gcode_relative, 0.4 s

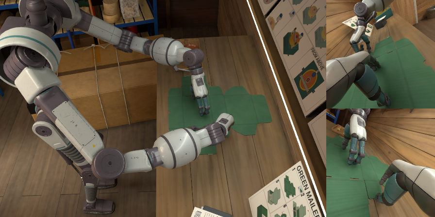R 789 -171 29, 18 24 -95, 55 78 30, 18, tips 19 31 153, 23 83 154, 9 54 93. L 681 20 22, 2 -1 -100, -30 95 -2, 105, tips 21 5 153, 30 -120 154, 6 -120 154. Base. Camera 535 -1178 1278, -2 69 -73, 100 -2 -5

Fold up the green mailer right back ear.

T1 G91 G1 X0.2 Y2.0 Z0.0 A0.0 B0.0 C0.0 S4.1
T1 M100 (thumb) 4.0 2.1 -0.1
T2 G91 G1 X0.0 Y0.0 Z0.0 A0.0 B0.0 C0.0 S107.7
T2 M100 (middle) -0.1 -2.0 0.0
